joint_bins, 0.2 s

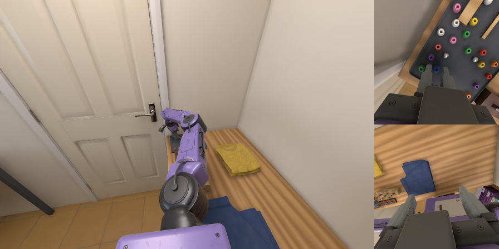R joints 148 2 83 62 88 145 -170, 355 46 496, 0 0 -100, 0 -100 0, 94. L joints 112 71 -81 52 104 -86 -70, 50 846 38, 20 10 -97, 46 -89 0, 22. Torso joints 699. Base. Head 84 33. Camera 59 89 635, 9 83 -55, 99 -10 0

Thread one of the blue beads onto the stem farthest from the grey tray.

128 128 128 129 128 128 128 255 126 130 135 127 123 134 125 60 128 128 128 128 128 128
